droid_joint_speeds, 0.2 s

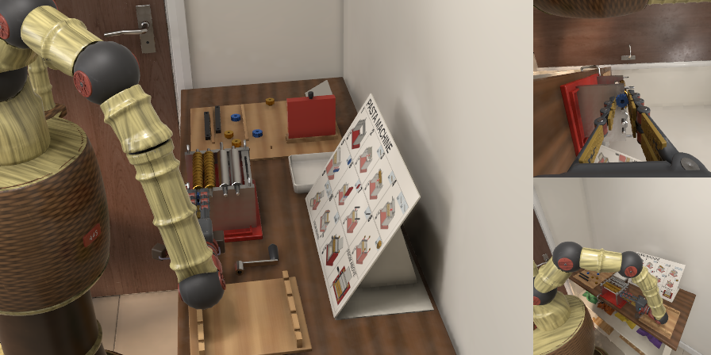R joints 18 48 45 66 45 105 -76, 446 68 111, -48 87 0, 0 0 100, 23. Torso joints 278. Base. Camera 1177 -1131 1026, -37 77 -52, 91 40 -5

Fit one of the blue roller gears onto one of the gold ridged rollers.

[-0.03, -0.03, 0.03, 0.04, 0.03, -0.04, -0.02, 0.90, 0.000, 0.000, 0.000, 0.00]
